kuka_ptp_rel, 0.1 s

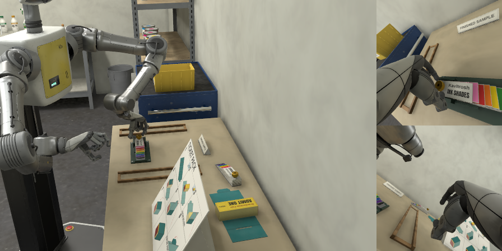R joints 40 58 -120 128 -75 -92 115, 382 -165 135, 76 18 -63, 58 26 77, 28, tips 15 20 122, 17 81 124, 7 47 80, -11 44 71. L joints 78 33 -109 119 -124 97 -9, 401 165 47, 0 0 -100, -51 -86 0, 20, tips 16 -25 122, 17 -76 123, 7 -47 80, -11 -43 71. Torso joints 842. Base. Camera 1031 -1451 856, -21 89 -40, 98 22 -2

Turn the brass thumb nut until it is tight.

R: GRIP(27.6)
L: PTP_REL {A1 -0.04, A2 0.09, A3 -0.07, A4 0.08, A5 -0.09, A6 -0.03, A7 0.02}
L: GRIP(19.0)
L: SET_thumb({thumb_x 0.1, thumb_y -1.5, thumb_z 0.0})
L: SET_index({index_x 0.0, index_y 1.5, index_z 0.0})
